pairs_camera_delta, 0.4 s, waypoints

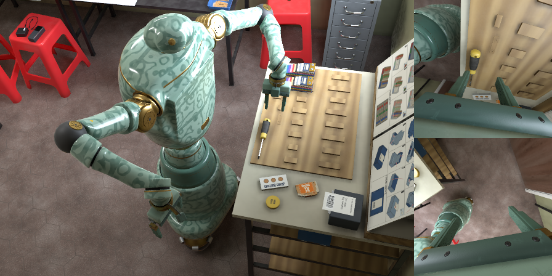R -123 263 1513, 9 57 82, -51 73 -45, 110. L 287 -131 1979, 1 79 61, 97 15 -21, 58. Base. Camera 1701, -9 -57 -82

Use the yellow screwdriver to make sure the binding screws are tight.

done
